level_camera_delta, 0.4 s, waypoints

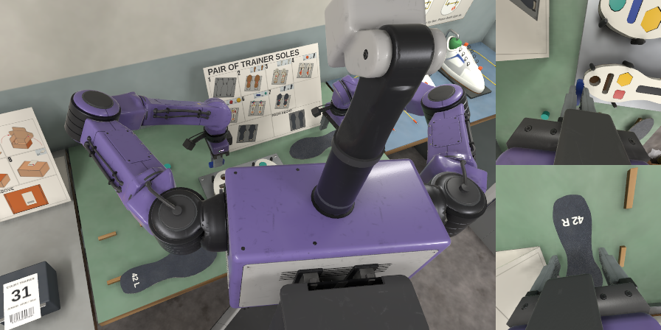R 349 934 870, 0 100 0, 45 1 -89, 76. L -52 886 693, 0 100 1, 38 1 -93, 12. Base. Camera 968, 4 79 61, 100 -5 0

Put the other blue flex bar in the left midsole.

R500500500 L536515444500497500488 B500500500
